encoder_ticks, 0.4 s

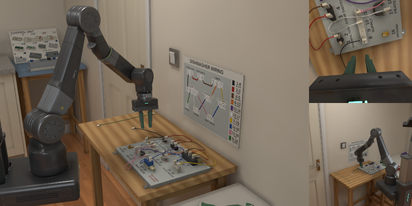R joints -33 36 95 -10 53 -57, 483 164 81, 1 -15 -99, -99 -11 0, 26. Torso joints 462. Base. Camera 215 -1306 723, 19 92 -34, 98 -21 -1
1672,2459,3128,1940,2654,1396,26,462,0,0,2048

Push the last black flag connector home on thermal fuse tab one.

1522,2597,2925,1898,2933,1759,26,462,0,0,2048
